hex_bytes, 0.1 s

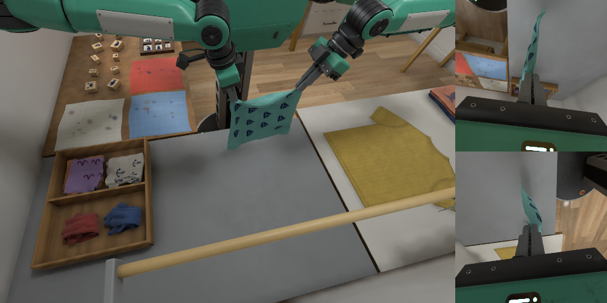R 27 425 444, 25 97 5, -24 1 97, 2. L 229 425 495, -49 86 -12, 25 0 -97, 2. Base. Camera 719, 2 85 52, 100 -3 0

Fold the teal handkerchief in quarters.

808804807800800800F637FE804803800800800FA3800800800
